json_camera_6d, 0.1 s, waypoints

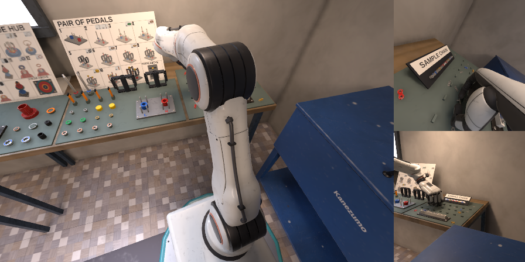R 26 -221 831, 4 57 82, 97 -22 11, 6, tips 25 47 154, 25 85 157, 9 62 105, -14 58 93, -30 56 84. Base. Camera 510, -1 -62 -78
{"arm": {"position": [0.026, -0.221, 0.831], "rotation": [-0.238, -0.790, 0.566, 0.971, -0.215, 0.107], "gripper": 0.006, "thumb": [0.025, 0.047, 0.154], "index": [0.025, 0.085, 0.157], "middle": [0.009, 0.062, 0.105], "ring": [-0.014, 0.058, 0.093], "little": [-0.030, 0.056, 0.084]}, "base": [0.000, 0.000, 0.000]}

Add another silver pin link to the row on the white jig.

{"arm": {"position": [0.026, -0.221, 0.831], "rotation": [-0.244, -0.789, 0.564, 0.969, -0.220, 0.111], "gripper": 0.004, "thumb": [0.024, 0.046, 0.154], "index": [0.026, 0.082, 0.157], "middle": [0.009, 0.062, 0.105], "ring": [-0.014, 0.058, 0.093], "little": [-0.030, 0.055, 0.084]}, "base": [0.000, 0.000, 0.000]}
